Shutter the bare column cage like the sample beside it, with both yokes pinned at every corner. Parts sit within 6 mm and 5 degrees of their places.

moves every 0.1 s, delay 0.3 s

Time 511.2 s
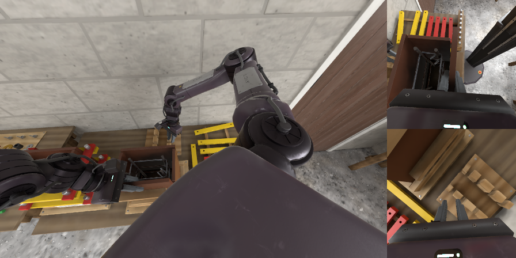C554 R471660352484597480423500564021e543551353 L460615278554584506508502400012e394530208

L495501499
L496502499
L498503500
L500504500
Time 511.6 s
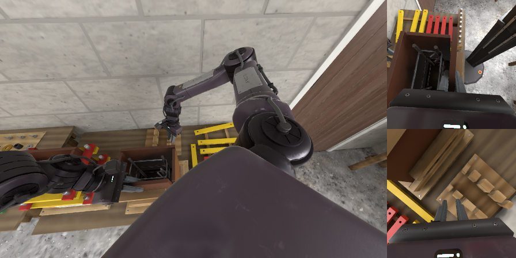C554 R471661352484597480423501564021e543551353 L459617278555584506508502400012e393531208

L502503500
L503502500503500502500
L504502500503500502500
L504502501502500502500
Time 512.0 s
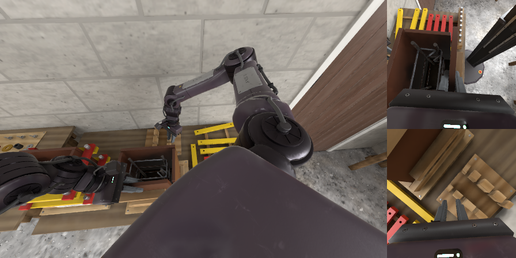C554 R471660352484597480423500564021e543551353 L459619278554584506508502400012e393532208

L505502501502500502500
L504502500502499502500
L504502500
L504502500502500501500
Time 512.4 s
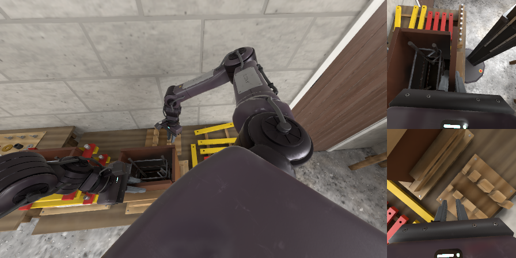C554 R471660352484597480423500564021e543551353 L461621279552585506508502400012e394532210

L504502500502500502500
L504502500
L503503500501500501500
L502504500
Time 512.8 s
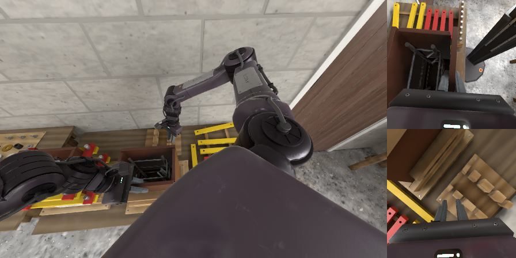C554 R471660352484597480423501564021e544551353 L462623279550586505508502400012e394532213

L500504500500500500500
L500504499
L500504498
L500503498e501500502
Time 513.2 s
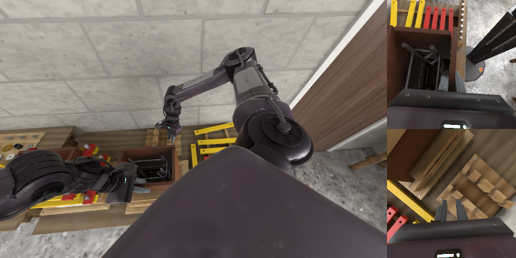C554 R471661352484597480423500564021e543551353 L463625279549587505508501400012e395533215

L500503499e502500504
L500502499e501501503
Le501502502
hold
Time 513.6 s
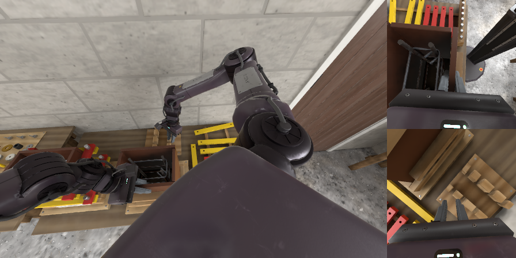C554 R471661352484597480423500564021e543551353 L463627279549587505508501400012e395534216

hold
L500498499
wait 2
L500498498501500500500
L500500498500500500510
L500500499500500500509
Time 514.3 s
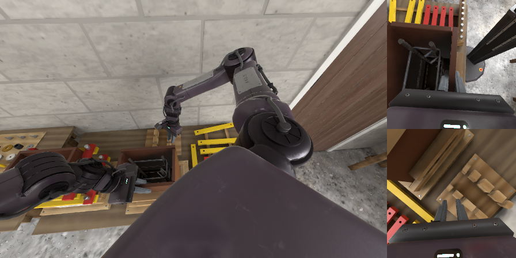C554 R471661352484597480423501564021e543551353 L463628279549587504508500400012e395534216

hold
hold
R500499499500500500525 L501499498
R506501504503503498500 L501493498
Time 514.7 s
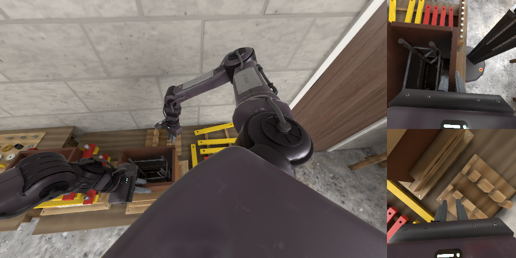C554 R471661352484597480423500564021e543551353 L463628279549587504508500400012e395535216

R515504511507507494500 L501485498
R525507519511511490500 L501479498
R532510526514514486500 L500475498
R536511530514515483500 L497475498500498501500
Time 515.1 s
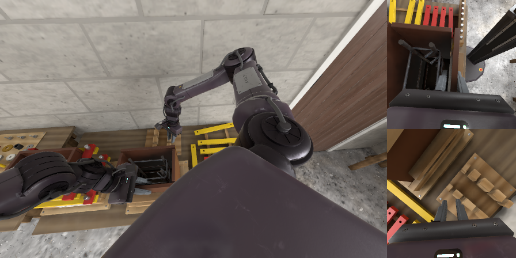C554 R472661352485597481424500565026e544551353 L463627279549587504508500400021e395534216

R537511530514516482500 L491476497500497501500
R538511529513516481500 L479480493500493502500e498486477
R539511527512516480500 L466485490499489503500
R537510526511515481500 L455488486499485505500
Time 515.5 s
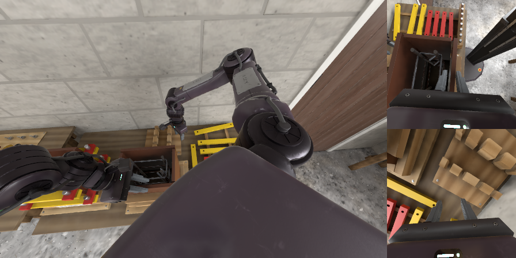C554 R485666364503600501439501579046e542552353 L463617279548587505509501400021e394529212

R535509523509514481500 L446489484498482506500
R528506517506512485500 L442490483498480506500
R518504511504508490500 L441491483497480506500
R512502507502505493500 L442491483496480506500e504496471
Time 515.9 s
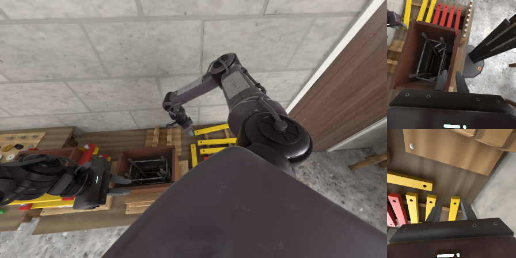C554 R502671376533593514460500591046e531556353 L449610276543590512525501403021e393525198

R507501504501503496500 L441490483496480506500e505495476
R504500501501501498500 L444491483496481505500e504497482
L450493484496483504500e503498489
L461495487497487504500
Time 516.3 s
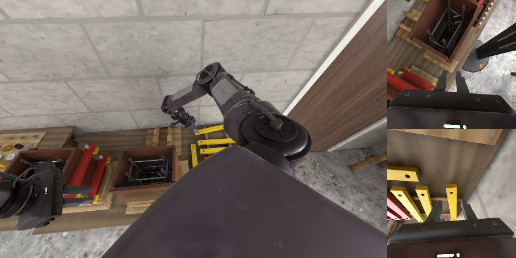C554 R511673383551585514473500596046e523562351 L423605269530593519553500415021e395524182

L473496491497491503500
L484497495498494502500
R501499500 L492498497499497501500
L496499498
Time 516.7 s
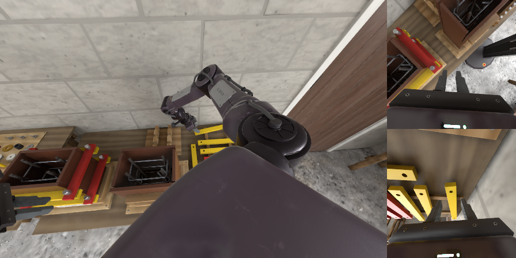C554 R512674383553584514474500596046e522563350 L401602263519596521573500432021e396523174

hold
L501500499500499500500
hold
hold
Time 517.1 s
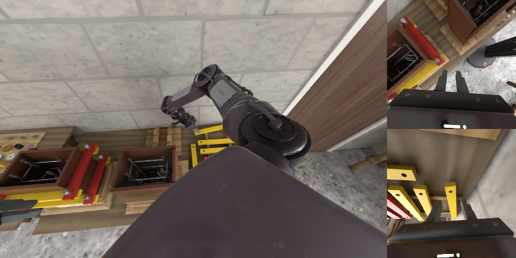C554 R512674383553584514474500596046e522563350 L396601261516597520577500436021e396523174

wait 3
R501499499
hold
hold
R501509499
R501519499
R500521499
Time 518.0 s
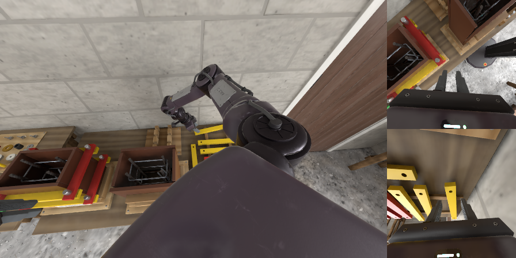C554 R512674384553584514474500596046e522563350 L396602261516597520577500436021e396523174

R500518499
R500514499
R501510499500500500460
R501505499500500500460
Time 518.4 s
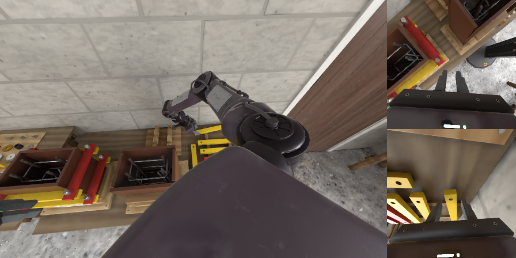C554 R512681384553584514474500596046e519568348 L396602261516597520577500436021e396523174

R501500499500500501460
hold
R501499499500500500466
hold
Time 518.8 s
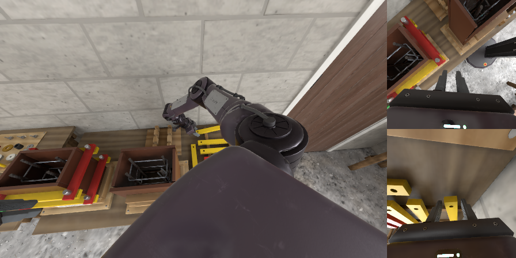C554 R512685384553584514474500596041e516572347 L396602261516597520577500436021e396523174

R500497499
R500487498
R500474497
R495461488500497500500
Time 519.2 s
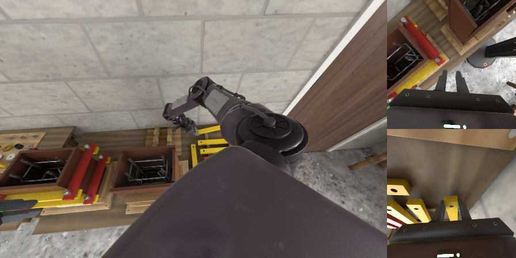C554 R512685384552584514474501596030e517572347 L396602261516597520577500436021e396523174

R489451477500493500500
R485445469500490499500e510464507
R481443465500488499500e499459504
R478443463500486499500e487452499 Le499504503
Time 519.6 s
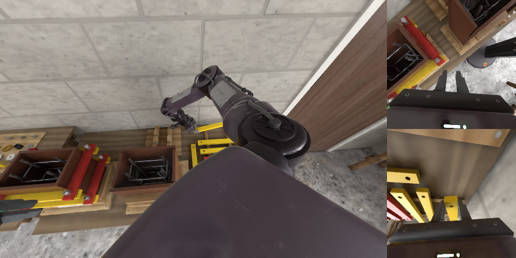C554 R510673380551585516470500595030e522564350 L396602261516597520577500436021e396523173

R478443461500485499500e479447493 Le500498503
R476445460500484499500e473446487
R474448459500482499500e469447480
R469451458500479499500e462444469
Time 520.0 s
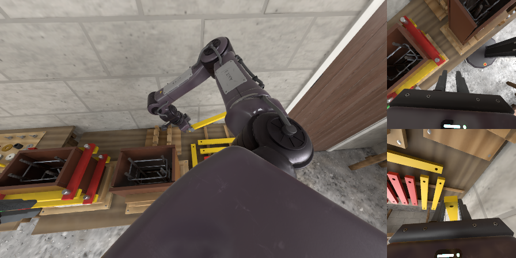C554 R500648365547585526452500588030e524545352 L396601261516597520577500436021e396524174

R465455457500477499500e458439456
R462460458500473499500e464448453
R460464461500469499500e474459455
R461472467499469499500e483468460
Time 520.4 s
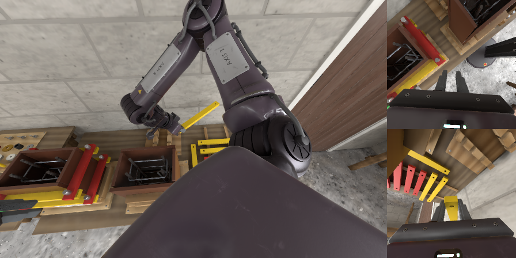C554 R487626347537584539428499570030e513521344 L396602261516597520577500436021e396523174

R465479475499470499500e491477470
R468484482500470500500e498485481
R469487486500470501500e503491491
R472489489500469500500e507496501
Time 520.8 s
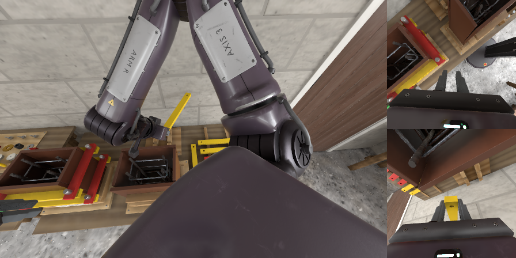C553 R470612332517584551405501531030e502501325 L396602262516597520577500436021e397523175

R474490491500468500500e512496506
R477491494500468501500e518501515
R480492496500467501500e525509526
R485494499500466500500e533520537
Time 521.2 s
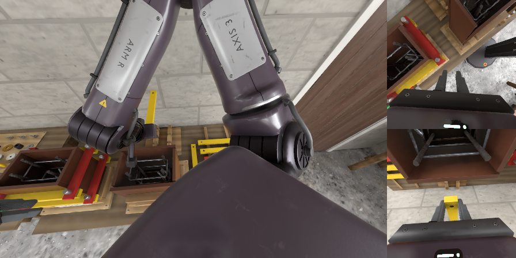C553 R457606326492584553401501483030e503496321 L396601262516597520577500436021e397523174

R489495502500466500500e542531544
R494496504500467500500e550538543
R497496505500467500500e554540535
R499495505501466501500e556541526
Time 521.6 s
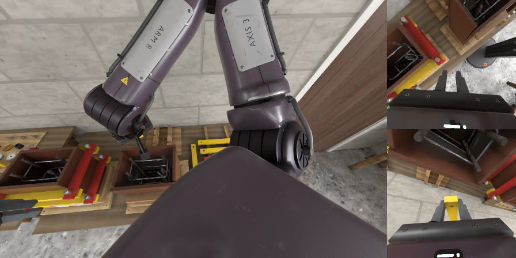C553 R448603325466585541423500437030e515499331 L396602262516597520577500436021e397523175

R502495505501466501500e555540517
R505496506501466501500e549538509
R507497508500466501500e541536504
R509497509500466501500e531524499
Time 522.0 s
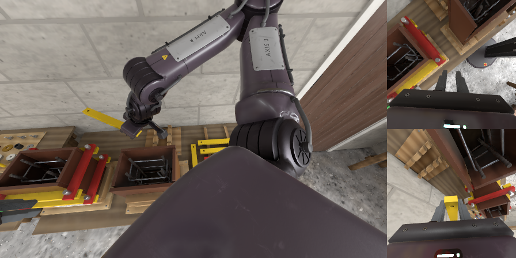C554 R446602327450585519464500407030e539516346 L396602261516597520577500436021e396523174

R511497509501467501500e521514497
R512496509501468501500
R513496508500471500500
R511498506500479500500
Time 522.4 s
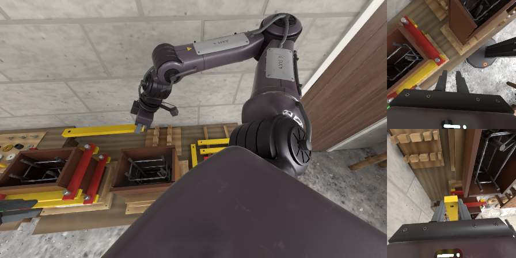C554 R449601330447584491515499401030e558530348 L396602261516597520577500436021e396523174

R507498503501487501500
R505499502501491501500
R504499501500494500500
R502499500500497500500
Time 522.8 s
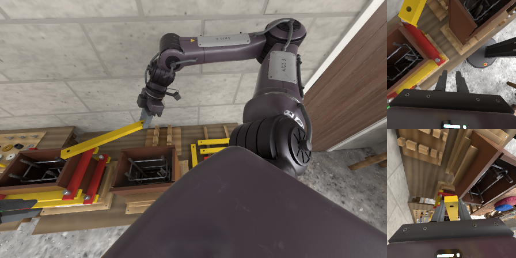C554 R454600334453584472551500414030e562533348 L396601261516597520577500436021e396523174

R501499499
hold
hold
R501496499e498499501 L501497499e499497503
